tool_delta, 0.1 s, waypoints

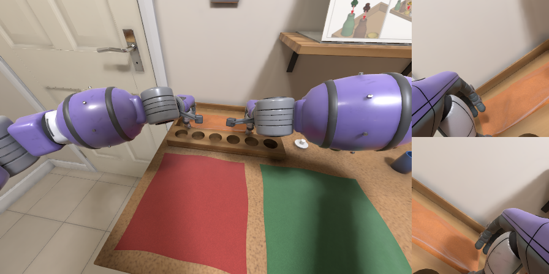R 147 306 404, 6 94 35, 16 -35 92, 37, tips 15 19 125, 21 71 125, 4 71 125, -12 72 122. L -56 307 437, 5 94 34, -16 35 -92, 38, tips 15 -19 124, 21 -72 125, 4 -72 126, -13 -72 122. Base. Head 8 42. Camera 361, 0 67 74, 100 0 0

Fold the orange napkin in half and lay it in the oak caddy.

R499498475498500500516t500491500i500506500m500506500r500506500 L500500474501500500514t500508500i500495500m500494500r500495500 B500500500 E499503
